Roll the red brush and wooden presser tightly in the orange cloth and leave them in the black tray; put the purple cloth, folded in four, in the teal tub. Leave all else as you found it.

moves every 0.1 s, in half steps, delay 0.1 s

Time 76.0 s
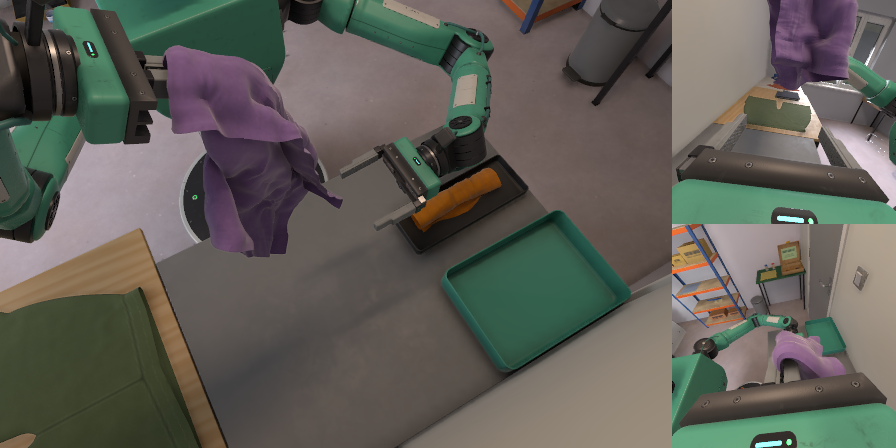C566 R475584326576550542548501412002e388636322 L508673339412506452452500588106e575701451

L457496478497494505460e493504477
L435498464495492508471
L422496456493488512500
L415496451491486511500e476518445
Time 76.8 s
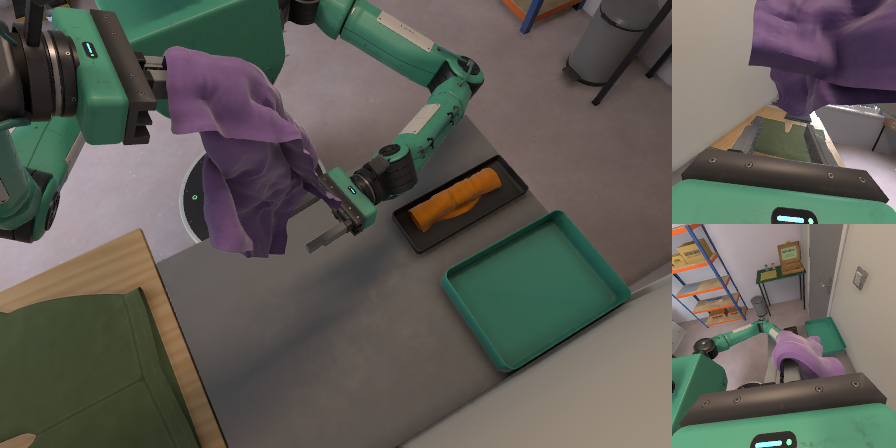C566 R475584326576550542548501412002e388636322 L478671321421489439439500579062e567705431

L470460484499496502500
L484460492
L492468495
L497482498
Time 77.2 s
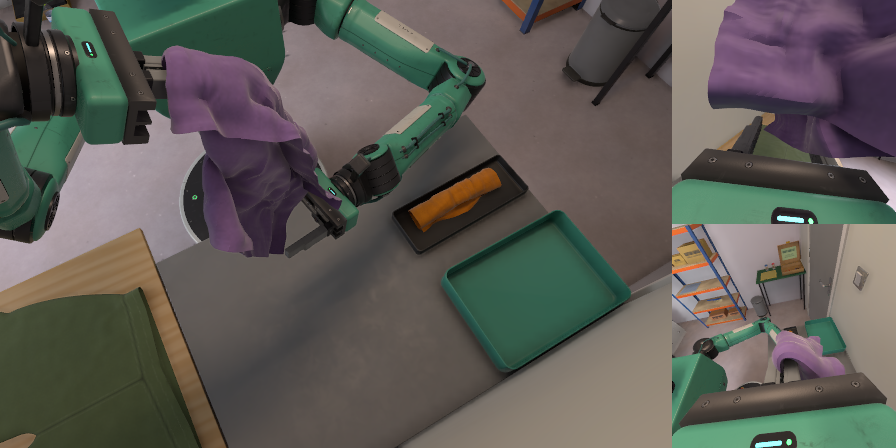C566 R475584326576550542548501412002e388636322 L473663318422488438438500578062e566698426

hold
L498498503
L498498503500500500460
L498498503500500500460
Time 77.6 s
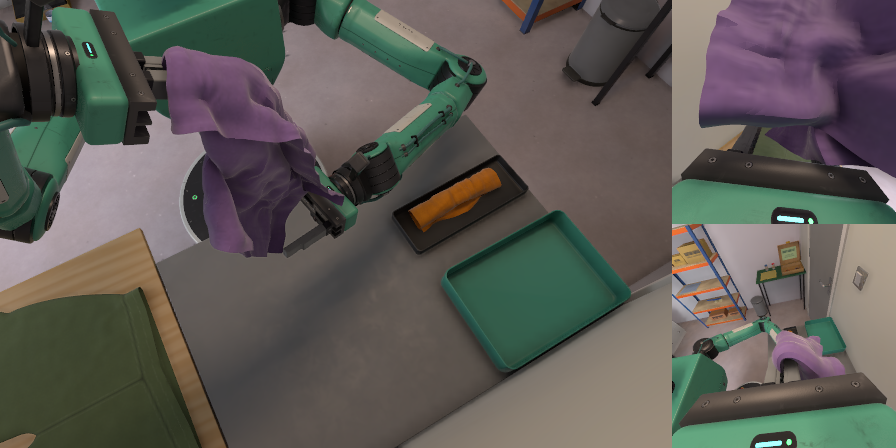C566 R475584326576550542548501412002e388636322 L473663318422488438438500578062e566697425

L499498502500500500460
L499498502498500499464
hold
hold
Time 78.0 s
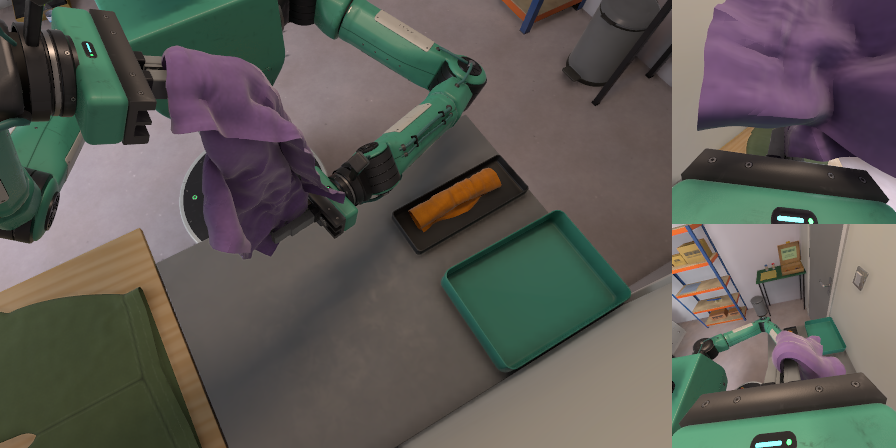C566 R475584326576550542548501412002e388636322 L473663318422488438438500578002e566697425

hold
hold
hold
hold
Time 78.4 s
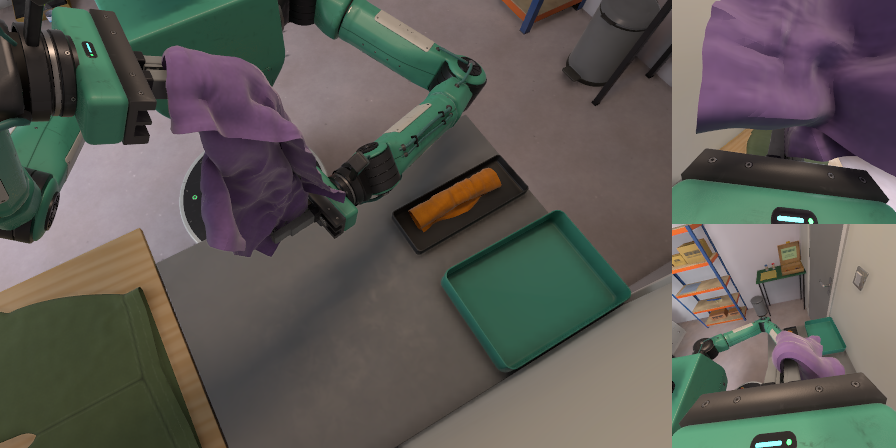C566 R475584326576550542548501412002e388636322 L473663318422488438438500578002e566697425

L500498504
hold
hold
hold
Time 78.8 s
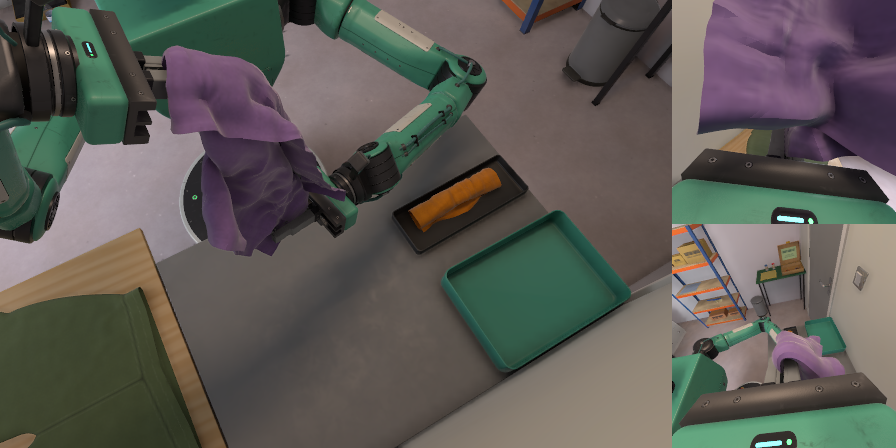C566 R475584326576550542548501412002e388636322 L473663318422488438438500578002e566697426

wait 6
R486520496e483520489 L507482511503502495500
R471546489499500497500e465548476 L516464520506504490500
R455572481500498496500e449578468 L525444528512506484500e522420521
R447592476502498497500e436596467 L532430536515510479500e526406523
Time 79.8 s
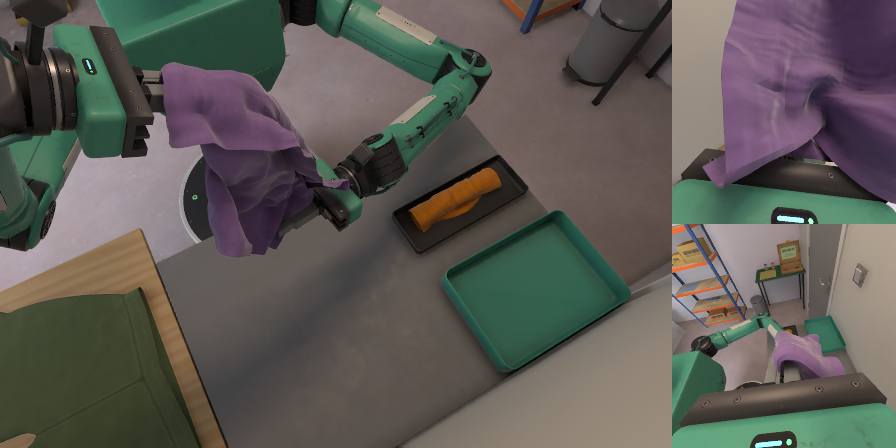C566 R471592324576549541548500412002e380646317 L476658321421494440439500580002e570686429

R442602473502498497500 L536424541515512476500e517408522
R442606473502498497500 L537422542515510476500
R442604473503500495500 L538420541516510475500
R443602474502500497540 L535420538515512476500
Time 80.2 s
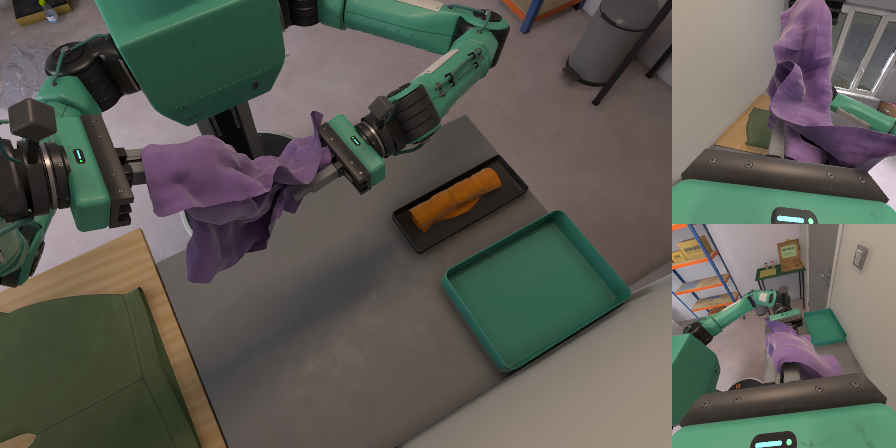C566 R460612318578546543548500412002e368663313 L483643328417513445445501583002e573671433

R446596478501498498540 L523418531514510481500e487428494
R452586482502498497540 L508414521512508484500e479426485
R460570489501500498538 L482404503506504490500e466428464
R466558498500500500540 L462400486e455430451
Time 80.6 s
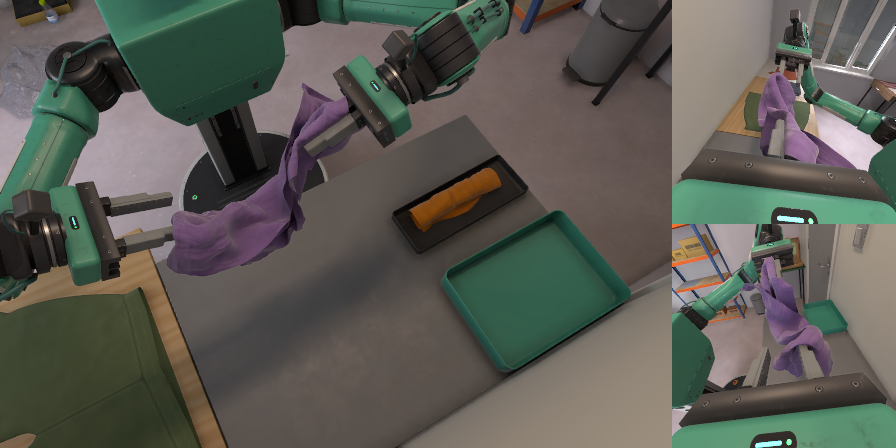C566 R448633312579543543548500412042e353683314 L489625334417532454451500587002e570654433

R468560506500504500540 L454406479e453436451
R466572512499510502524 L460414482500500500500e452446456
R463590522499520502500e403548545 L470428488e458456465
R459606528500526500500e381548565 L479442492e467466474
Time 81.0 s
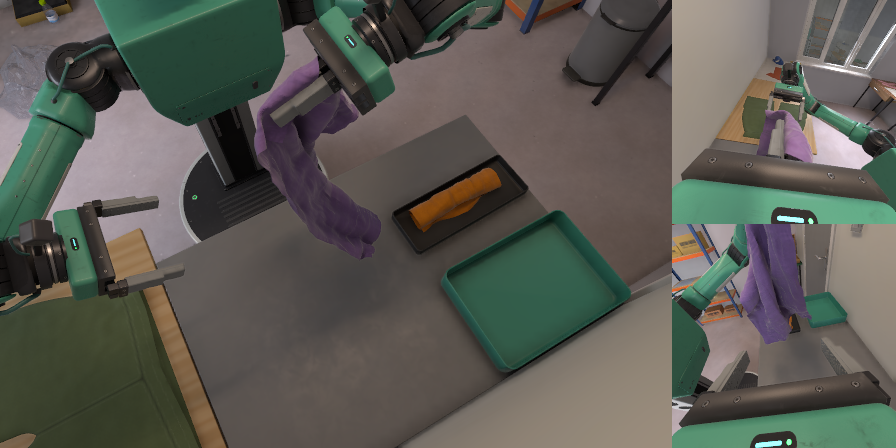C566 R440651313582543538542500409106e333696323 L479603330418535455452500588002e558637422

R457614532500528500500e372538580 L483448494e471472479
R458616533499530502500 L484452495e469472481
R459610531499528502500 L488456497e471474482
R463602529500524500500e383438597 L489458498e473476483
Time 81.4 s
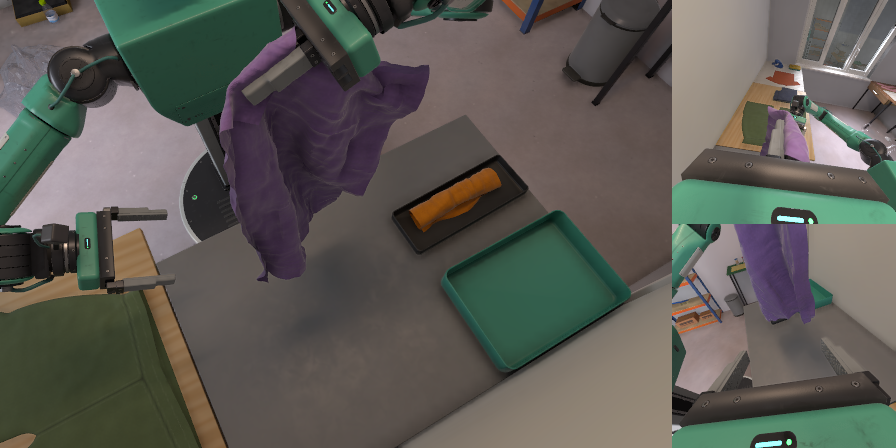C566 R430677319589543518520500402106e304699343 L475592327418535455452500588002e552630418

R471586524500522500500e410420580 L491464499e476480485
R476568520499518502500 L494472499e480484487
R485540512502510501500 L498484499e486492492
R495514504 L502494501e493498496
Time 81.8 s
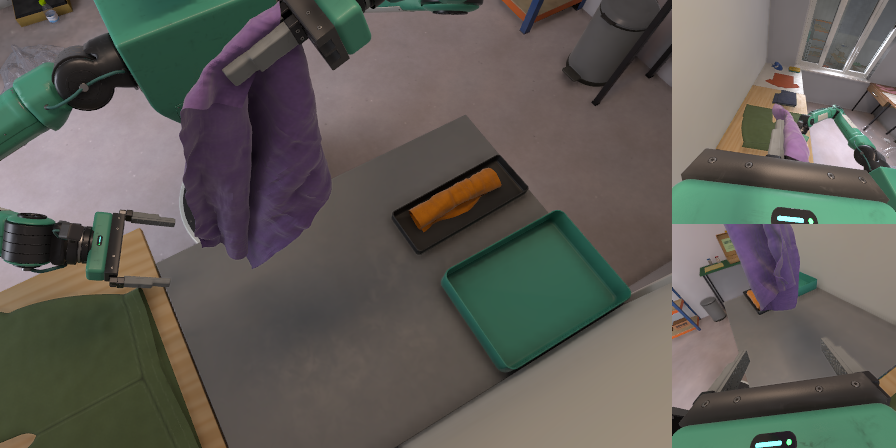C566 R424693323590543505506500400106e290684356 L473585327418534455452500587002e548626417

hold
hold
hold
R500498504
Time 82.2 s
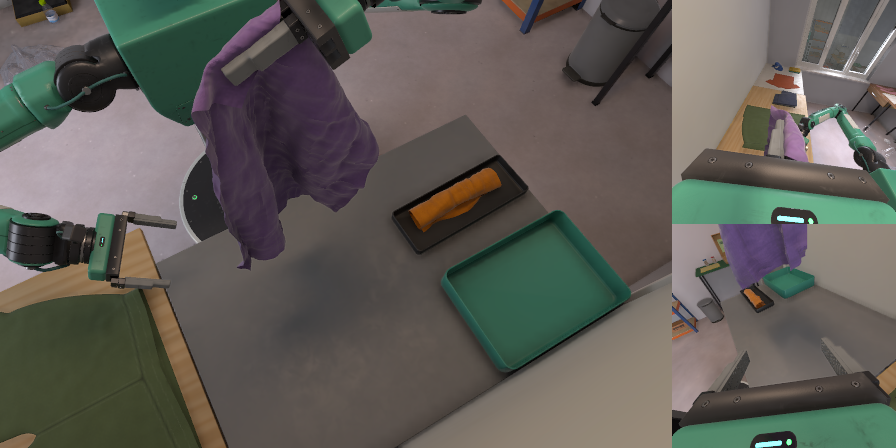C566 R424695324590543504505501400106e289682357 L473585326418534455451500587002e547626417

R500498504 L501498506
R501498506 L503498507
hold
R500498504
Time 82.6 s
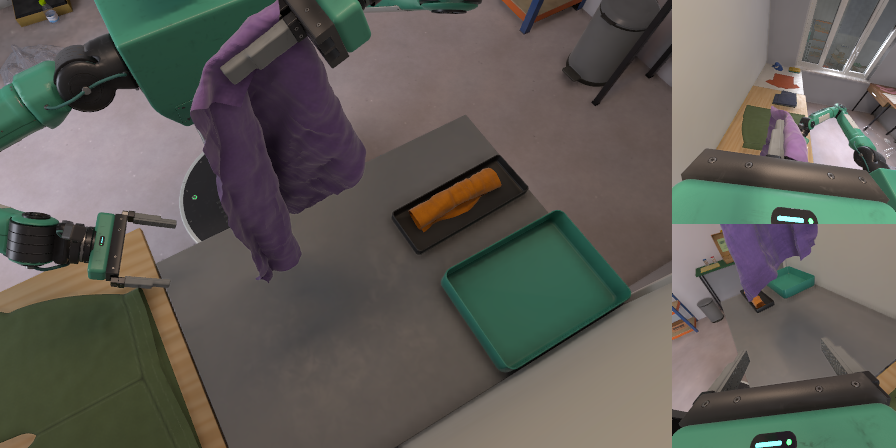C566 R424695324590543504505501400106e289682357 L473585326418534454451500587002e548626417

hold
hold
hold
hold
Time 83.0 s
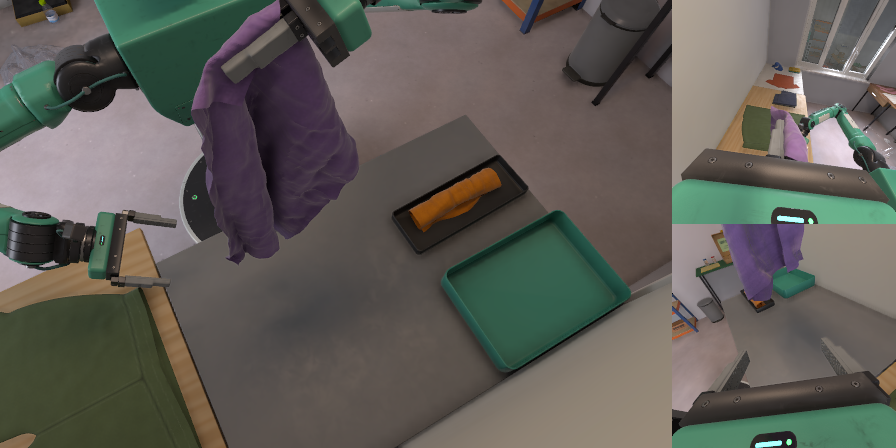C566 R424695324590543505505501400106e289681357 L473585326418534454451500587002e548626417

hold
hold
hold
hold
